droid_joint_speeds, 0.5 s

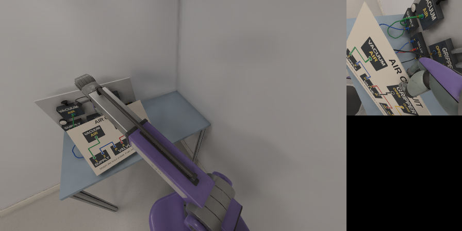R joints -30 105 221 -5 -102 -9, 624 319 251, -41 -40 -82, 69 46 -56, 0, tips 14 42 121, 20 56 121, 4 52 124, -13 49 119, -28 51 106. Torso joints 634. Base. Camera 31 143 775, 65 -26 -72, -37 -93 0

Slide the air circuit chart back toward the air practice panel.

[0.24, -0.01, 0.002, 0.03, -0.12, -0.28, 1.00, 0.000, 0.000, 0.000, 0.000, 0.000, 0.000, 0.000, 0.000, 0.000, 0.000, 0.000, 0.000, 0.000, 0.000, 0.000, 0.000, 0.000, 0.000, 0.000]
